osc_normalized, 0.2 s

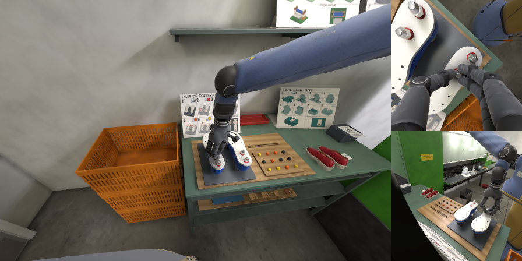R 566 89 147, 0 0 -100, -91 42 0, 4, tips 0 -14 176, 15 11 177, -15 13 177. Base. Camera 137 28 638, 72 29 -64, 37 -93 0

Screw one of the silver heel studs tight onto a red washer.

[-0.006, -0.001, 0.004, -0.001, 0.002, -0.569, 1.00, 0.000, 0.000, 0.000, 0.000, 0.000, 0.000, 0.000, 0.000, 0.000, 0.000, 0.000, 0.000]
